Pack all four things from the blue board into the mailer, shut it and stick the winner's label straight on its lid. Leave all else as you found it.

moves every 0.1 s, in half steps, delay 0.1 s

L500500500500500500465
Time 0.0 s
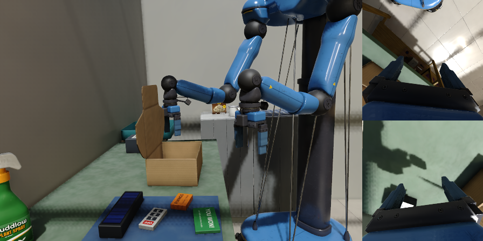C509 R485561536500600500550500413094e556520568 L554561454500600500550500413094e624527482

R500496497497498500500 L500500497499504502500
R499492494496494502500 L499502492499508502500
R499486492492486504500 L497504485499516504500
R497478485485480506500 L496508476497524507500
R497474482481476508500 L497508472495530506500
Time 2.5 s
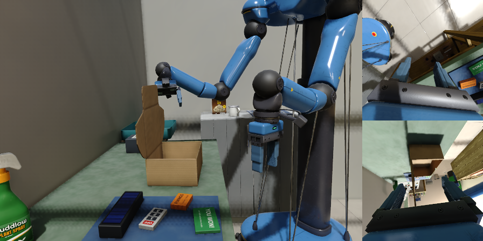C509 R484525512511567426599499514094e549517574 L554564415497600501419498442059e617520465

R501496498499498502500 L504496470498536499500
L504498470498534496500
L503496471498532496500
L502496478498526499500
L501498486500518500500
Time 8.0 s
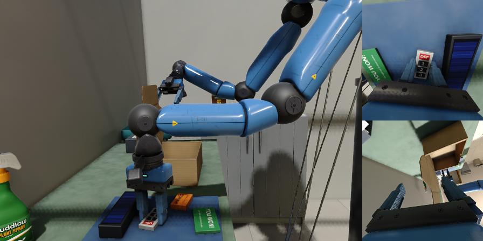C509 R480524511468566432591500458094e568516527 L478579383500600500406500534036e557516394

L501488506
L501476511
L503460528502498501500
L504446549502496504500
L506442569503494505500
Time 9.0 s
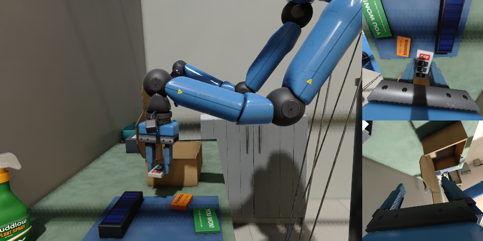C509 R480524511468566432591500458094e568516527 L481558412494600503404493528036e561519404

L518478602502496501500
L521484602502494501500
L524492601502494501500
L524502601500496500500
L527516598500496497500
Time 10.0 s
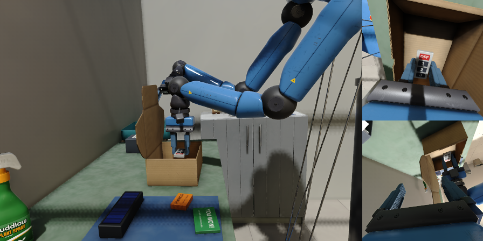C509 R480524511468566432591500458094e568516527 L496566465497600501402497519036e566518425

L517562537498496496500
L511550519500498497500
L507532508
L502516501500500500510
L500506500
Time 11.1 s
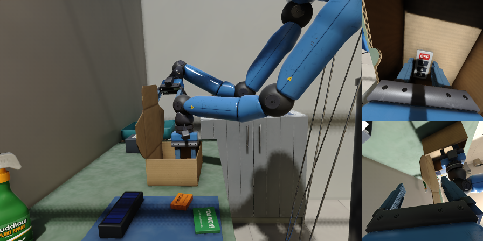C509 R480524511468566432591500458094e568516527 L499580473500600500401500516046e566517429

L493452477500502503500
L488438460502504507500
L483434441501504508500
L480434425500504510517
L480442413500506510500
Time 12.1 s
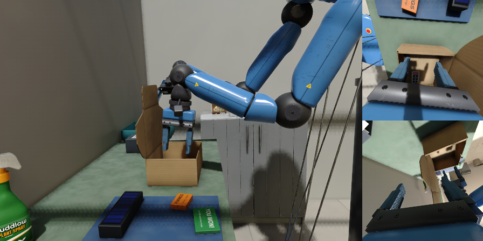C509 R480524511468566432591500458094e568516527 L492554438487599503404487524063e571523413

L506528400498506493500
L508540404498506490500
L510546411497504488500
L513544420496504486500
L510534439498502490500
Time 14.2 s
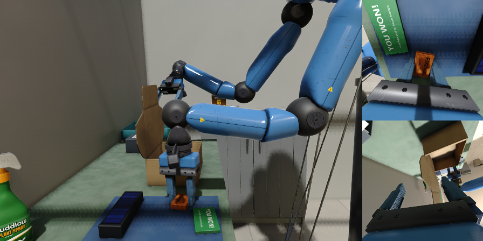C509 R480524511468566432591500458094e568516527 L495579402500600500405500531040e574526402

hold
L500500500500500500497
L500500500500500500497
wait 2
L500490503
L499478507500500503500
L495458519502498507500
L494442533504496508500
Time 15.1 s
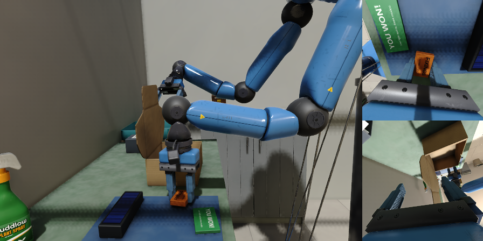C509 R480524511468566432591500458094e568516527 L494575403499600500405499531040e574526402

L493432551504496511500
L493432566503494512500
L493438576504494511500
L492448583505494509500
L497460590504494508500
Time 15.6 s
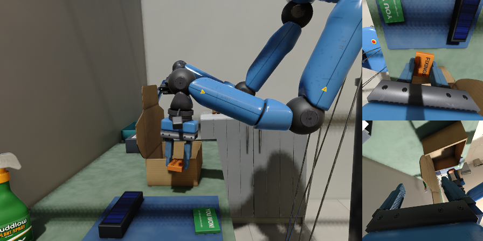C509 R480524511468566432591500458094e568516527 L492558420488599504404487526040e574526406

L502474594502494504500
L506496592501494498500
L509518584501494493500
L510544567499494489500
L510566549498494486500
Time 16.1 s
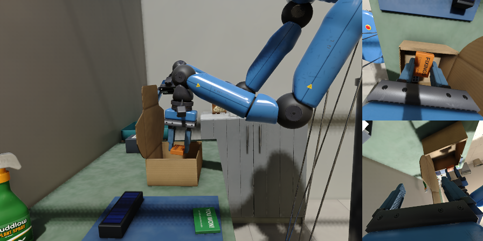C509 R480524511468566432591500458094e568516527 L494557445489599503403488520040e572524415

L509578527498496486500
L507580511497496488500
L506568502496498492500
L504550501498500496500
L502530501
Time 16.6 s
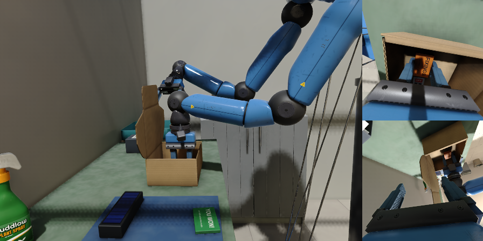C509 R480524511468566432591500458094e568516527 L496577450500600500401500516040e569522418

L500514500502500501510
hold
L501502498
hold
L500500500
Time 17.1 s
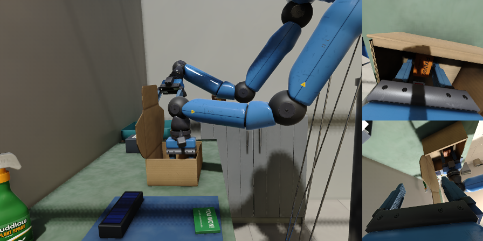C509 R480524511468566432591500458094e568516527 L496580450500600500401500516050e570522418

hold
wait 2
L498486499
L497470498500498500500
L492448494503496502500
L486428489507494503520
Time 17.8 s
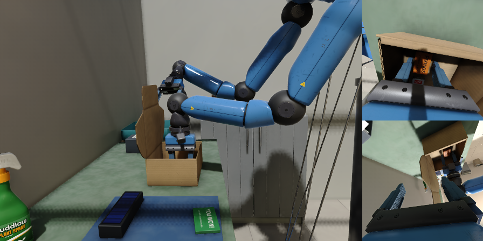C509 R480524511468566432591500458094e568516527 L495576450499600501401499516050e569522418

L479418475509494505500
L470418461508492506500
L467434443508494506500
L468456425506496505500
L466480411502496504500
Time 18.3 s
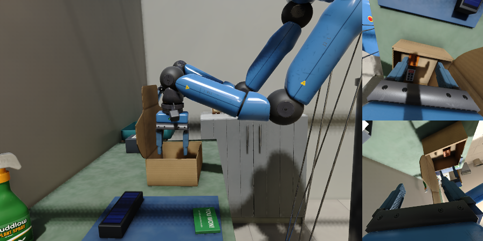C509 R480524511468566432591500458094e568516527 L488555439493599508401493509070e566521414

L464498407
L461512408498500499500
L457520409497502498500
L448526415494502495500
L441528420492502494500
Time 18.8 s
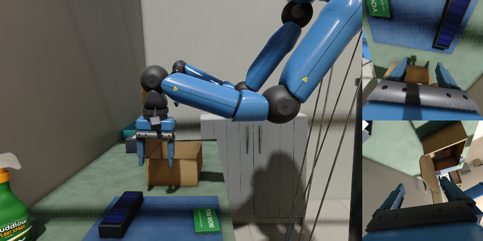C509 R480524511468566432591500458094e568516527 L476557413494600508401493509070e559518405

L439526428491504495500
L441524440491504495500
L454518455493504497500
L471510472494502498500
L486504489
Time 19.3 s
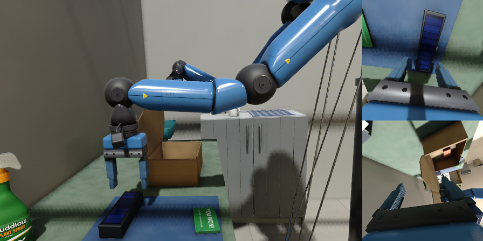C509 R480524511468566432591500458094e568516527 L462564397500600501401500513070e543504399

hold
hold
L502500501
L500502500
L500512500
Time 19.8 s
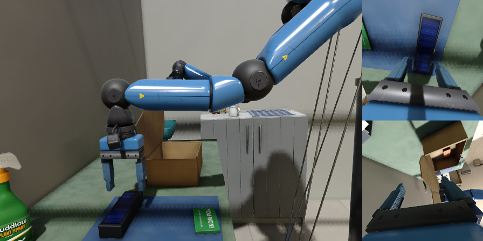C509 R480524511468566432591500458094e568516527 L461564396500600500401500513070e541502399

L500524500
L502536501
L499542502500500500470
L500534500
L500520500
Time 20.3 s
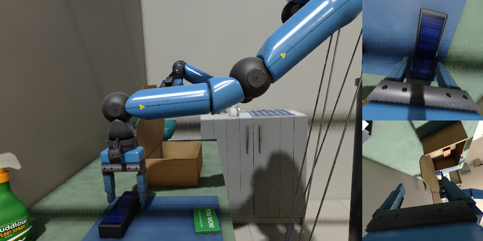C509 R480524511468566432591500458094e568516527 L460573396500600500401500513070e539500399

L500508500
hold
hold
hold
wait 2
L502492501
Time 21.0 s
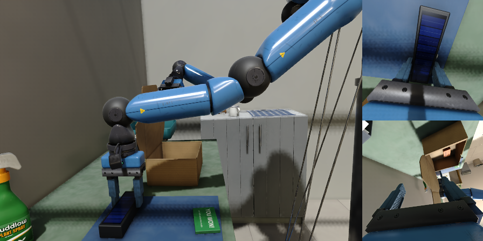C509 R480524511468566432591500458094e568516527 L460575396500600500401500513051e539500399

L505482504
L510468510500500503500
L519458518503500505500
L528452525503500505500
L533454529503502505500
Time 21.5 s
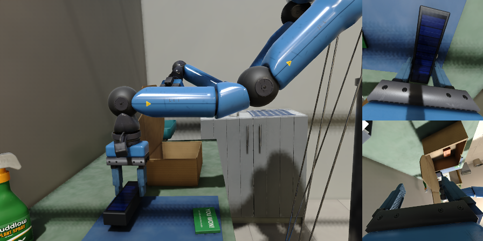C509 R480524511468566432591500458094e568516527 L463568399497600502401497512051e544505400

L527466524
L519480515503500502500
L508490506
L502496501
hold
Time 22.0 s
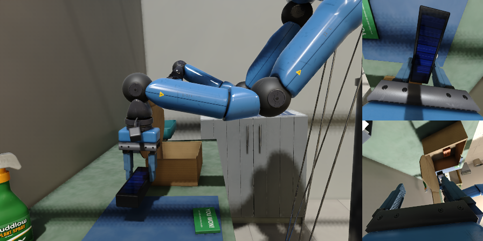C509 R480524511468566432591500458094e568516527 L469561403494600504401494513051e552512401

hold
L507490511
L517482524500500503500
L530472542503500505500
L538464558505498507500
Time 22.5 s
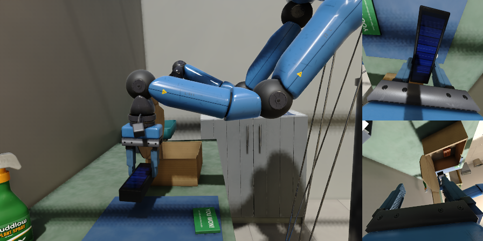C509 R480524511468566432591500458094e568516527 L471559407493600505401493513051e553514402

L538462574503500505500
L535464584501500506500
L528470589499500504500
L523478593498502503500
L519484595495502503500
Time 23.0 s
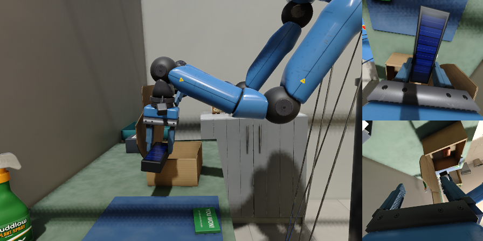C509 R480524511468566432591500458094e568516527 L480550429488599506402487512051e561519410

L518490596493502502500
L518496596493502499500
L519502595493500497500
L519512592494500495500
L515526587494502495500
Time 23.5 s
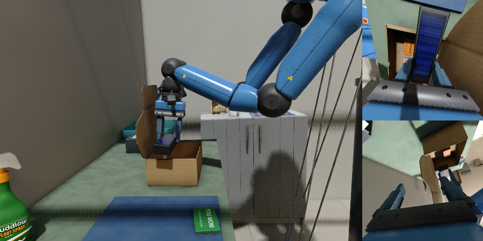C509 R480524511468566432591500458094e568516527 L486549456488599499402488514051e562516423

L511546570496504492500
L503564551500502490500
L495574529503500490500
L491578511505502491500
L492566501505500494500
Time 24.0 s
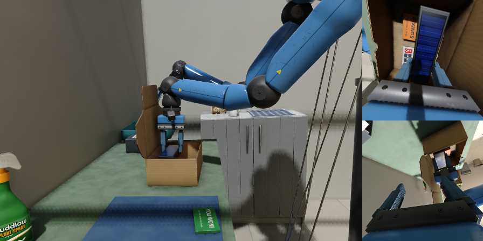C509 R480524512468566432591500458094e568516527 L487566471497600498401498516051e558511432

L494548498502500497500
L497528498
L498516499500500500510
L498506499500500500509
hold
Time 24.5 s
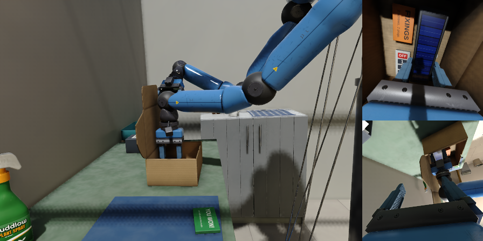C509 R480524511468566432591500458094e568516527 L486576471500600500401500516051e555508432

hold
hold
hold
hold
hold
L502488497
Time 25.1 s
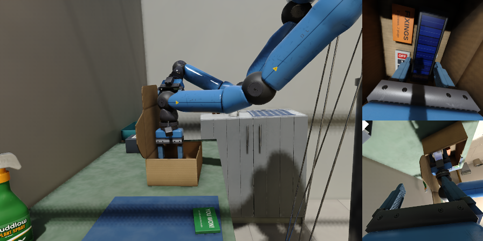C509 R480524511468566432591500458094e568516527 L485576471500600500401500516060e555508432

L505476491
L508462473500498503500
L511450458
L512444438501498506500
L508444422501496508515
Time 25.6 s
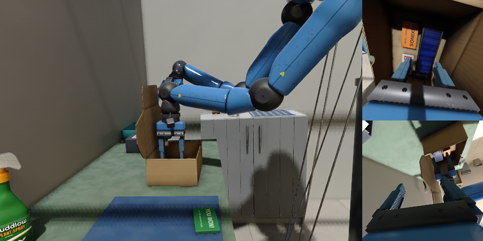C509 R480524511468566432591500458094e568516527 L487566464497600500401497515060e559513428

L506448413501494508500
L503454407502496507500
L504468406502496507500
L506480403502496507500
L510494401501496506500
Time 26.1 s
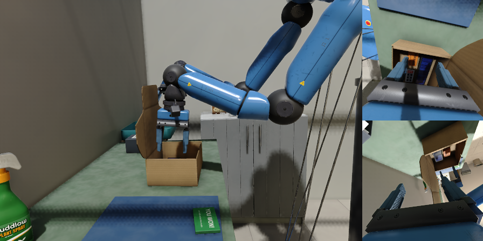C509 R480524511468566432591500458094e568516527 L488554439489599502401489511075e566521416

L516508400499494502500
L521518404498494499500
L527524406498496499500
L531528407498496496500
L535530408498494493500
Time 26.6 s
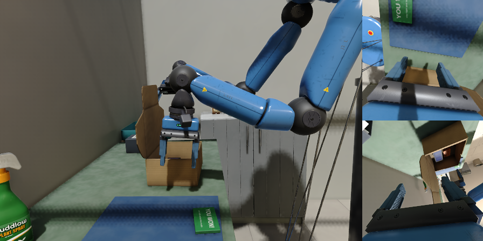C509 R480524511468566432591500458094e568516527 L494558412488599502401488507075e575526405

L537530409498494493500
L538530410498496493500
L539526416498496490500
L538522423499496489500
L529516441499496492500
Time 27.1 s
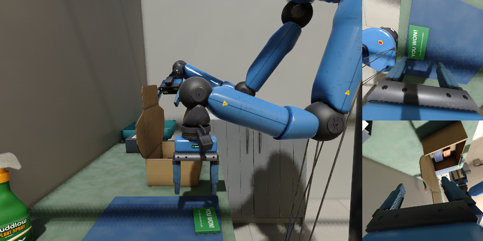C509 R480524511468566432591500458094e568516527 L504566387496600500400496502075e582529398

L519510464499498494500
L508504483498498496500
hold
hold
hold
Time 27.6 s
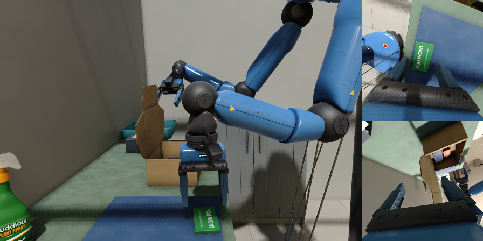C509 R480524511468566432591500458094e568516527 L508568380500600500400500500075e583529396

L502510501
L502524501
L502538501500498500500
L502542501500498500474
L500534500
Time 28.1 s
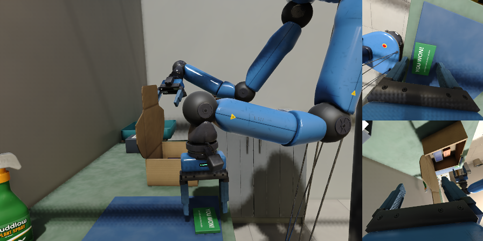C509 R480524511468566432591500458094e568516527 L508575380501600500400501499075e585529397

L500522500
hold
hold
hold
hold
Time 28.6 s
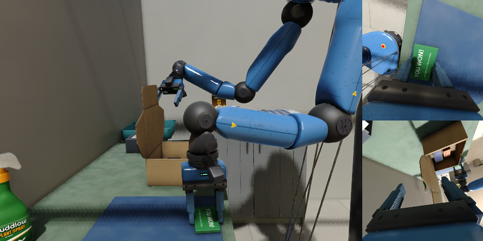C509 R480524511468566432591500458094e568516527 L508579380500600500400500499051e585529397

hold
hold
L499492502
L495480509500500503500
L484466523
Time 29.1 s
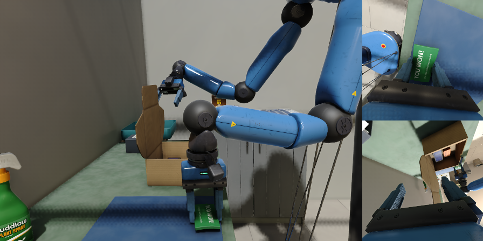C509 R480524511468566432591500458094e568516527 L508577381500600500400500499050e585529397

L476458540502502504500
L465452557501504506500
L457452570501506508500
L455454579502506507500
L458458582502506507500
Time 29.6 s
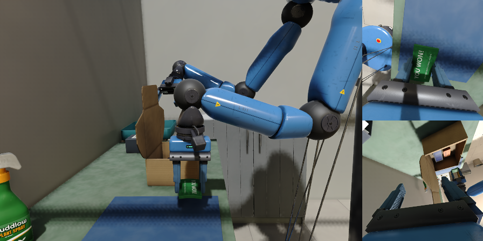C509 R480524511468566432591500458094e568516527 L499565396494600501400494503050e580528399

L462460582502506507500
L465462585502506507500
L470464589502506507500
L475470592502506507500
L483478594
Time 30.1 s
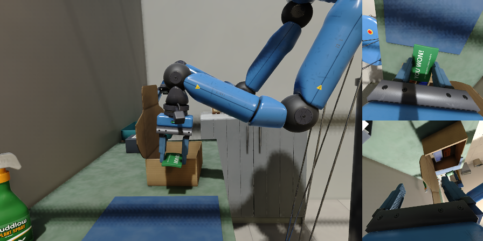C509 R480524511468566432591500458094e568516527 L489555420488599502401488508050e571524406

L489484597500504500500
L492494596500504497500
L496506594498504496500
L496524589496504492500
L493542579498504490500
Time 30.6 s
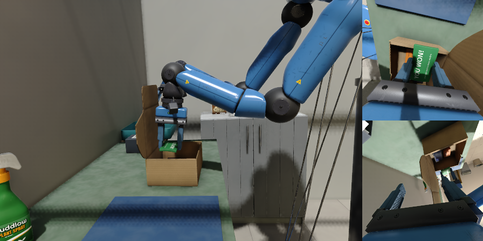C509 R480524511468566432591500458094e568516527 L487554446490599501401490512050e565520417

L490556561499504489500
L488564544500506490500
L490558525501504493500
L494546511501502496500
L498530503
